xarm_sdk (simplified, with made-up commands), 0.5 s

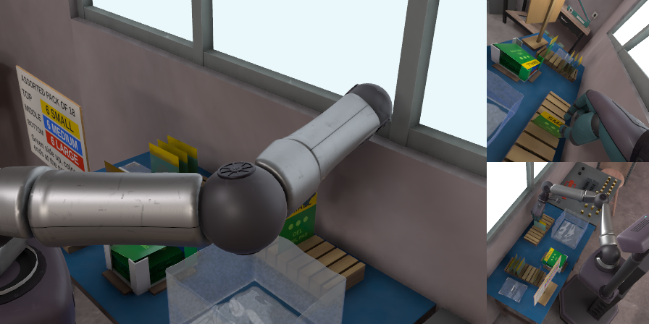R 588 36 142, 0 0 -100, -21 98 0, 4, tips 15 34 124, 15 61 126, 7 44 74, -10 40 66, -22 39 59. Base. Camera 51 -711 707, 43 77 -48, 87 -49 1
arm.set_servo_cartesian([588.2, 36.3, 142.0, 179.8, -0.2, -167.8])
arm.set_gripper_position(32)
arm.move_thumb(14.8, 33.8, 124.4)
arm.move_index(15.4, 61.0, 125.8)
arm.move_middle(6.6, 44.0, 74.2)
arm.move_ring(-10.0, 40.3, 65.9)
arm.move_little(-21.6, 38.6, 59.4)
base.move(0.0, 0.0, 0.0)

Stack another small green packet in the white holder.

arm.set_servo_cartesian([587.5, 36.5, 129.2, 179.9, -0.2, -167.8])
arm.set_gripper_position(3)
arm.move_thumb(15.5, 40.8, 122.5)
arm.move_index(17.2, 52.4, 123.7)
arm.move_middle(6.6, 43.8, 69.6)
arm.move_ring(-9.9, 40.1, 61.5)
arm.move_little(-21.1, 39.1, 56.3)
